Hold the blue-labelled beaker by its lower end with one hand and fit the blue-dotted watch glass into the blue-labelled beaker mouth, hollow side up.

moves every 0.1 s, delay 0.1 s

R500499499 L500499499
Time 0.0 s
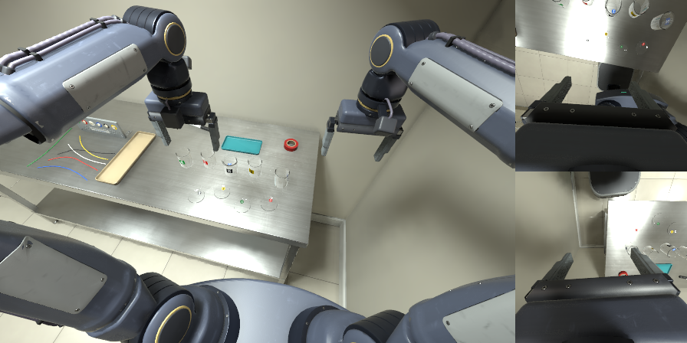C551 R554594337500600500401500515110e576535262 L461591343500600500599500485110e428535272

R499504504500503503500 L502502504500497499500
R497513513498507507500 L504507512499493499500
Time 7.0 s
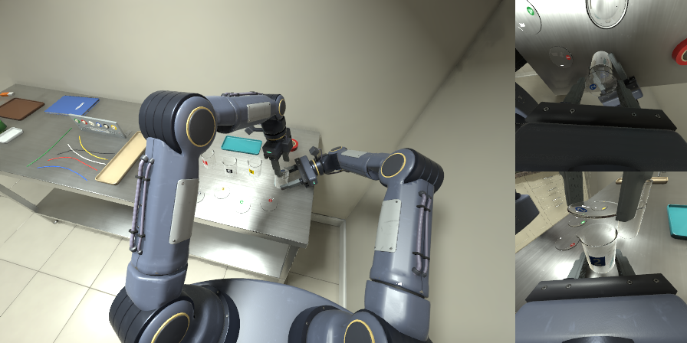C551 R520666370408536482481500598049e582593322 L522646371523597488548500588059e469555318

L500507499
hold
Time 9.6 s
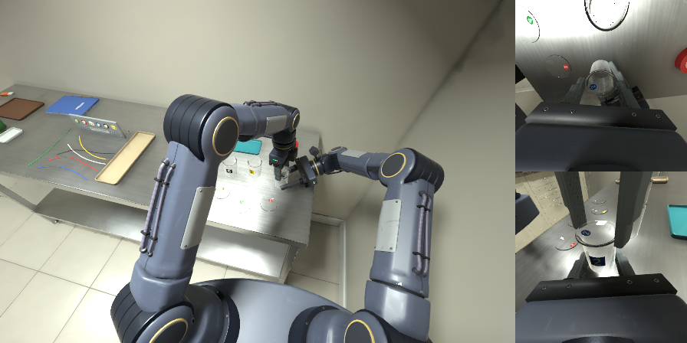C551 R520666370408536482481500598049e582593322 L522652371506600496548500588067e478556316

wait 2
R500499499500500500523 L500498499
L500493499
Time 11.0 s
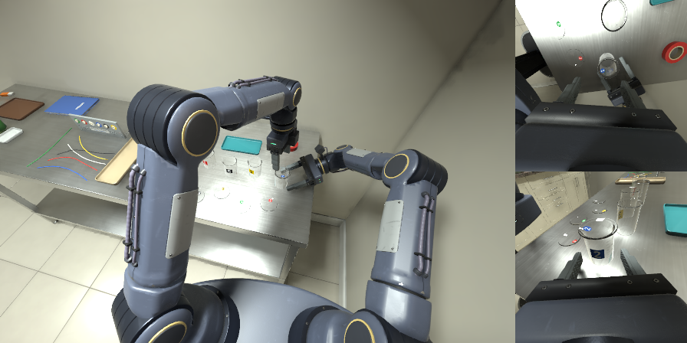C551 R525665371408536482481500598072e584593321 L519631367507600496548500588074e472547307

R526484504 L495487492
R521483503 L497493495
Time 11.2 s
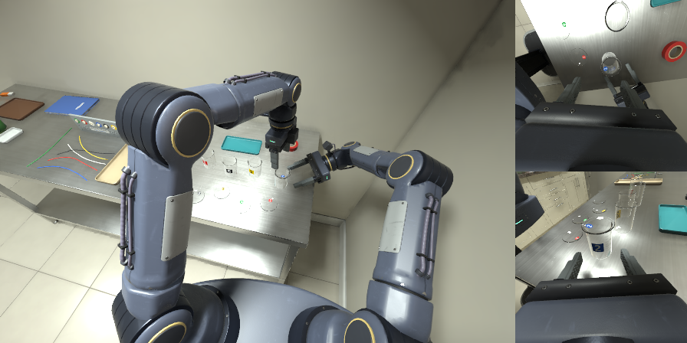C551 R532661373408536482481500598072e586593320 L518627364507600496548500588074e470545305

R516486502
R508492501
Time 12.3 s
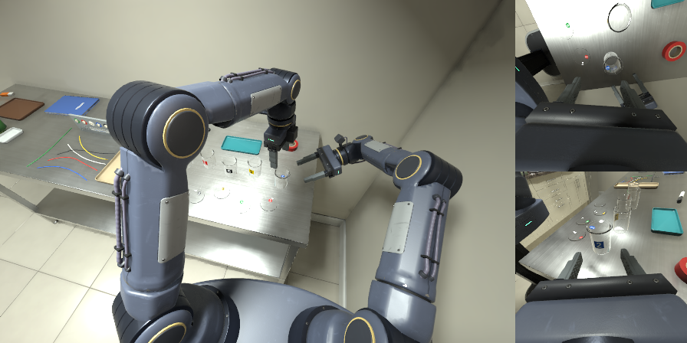C551 R539656374408536482481500598072e588592319 L517625363506600496548500588074e469544304

hold
R499499499
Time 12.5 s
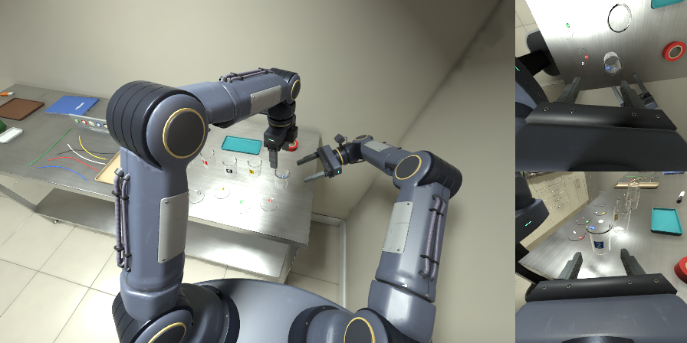C551 R539656374408536482481500598072e588592319 L517625363506600496548500588074e469544304

hold
hold
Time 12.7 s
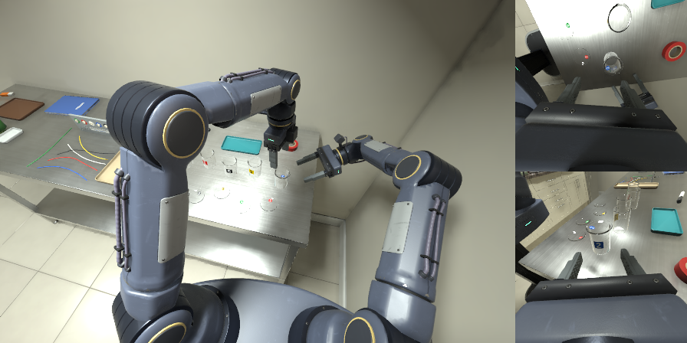C551 R539656374408536482481500598072e588592319 L517625363506600496548500588074e469544304

hold
hold
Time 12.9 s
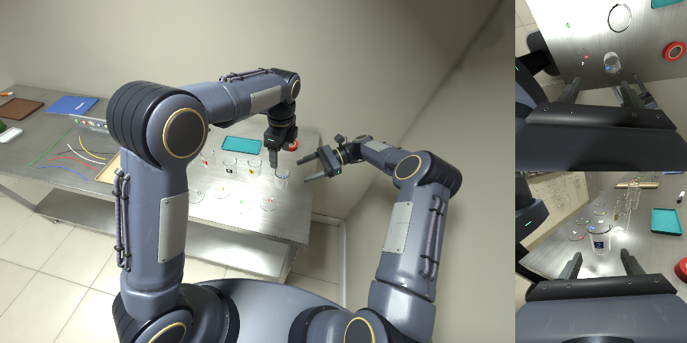C551 R539656374408536482481500598072e588592319 L517625363506600496548500588074e469544304

hold
hold
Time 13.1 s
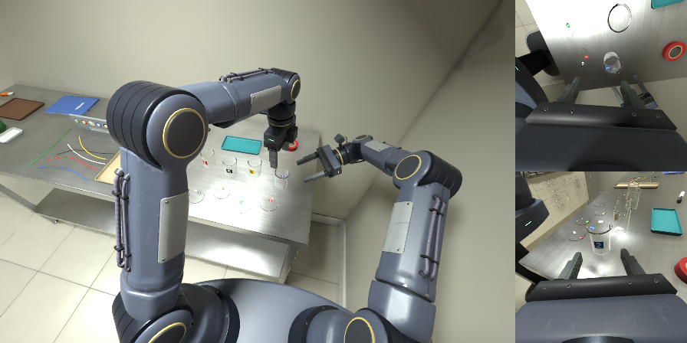C551 R539656374408536482481500598072e588592319 L517625363506600496548500588074e469544304

hold
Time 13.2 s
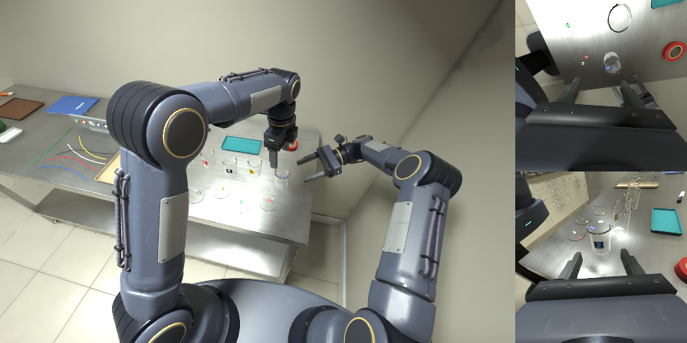C551 R539656374408536482481500598072e588592319 L517625363506600496548500588074e469544304

hold
hold
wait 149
done
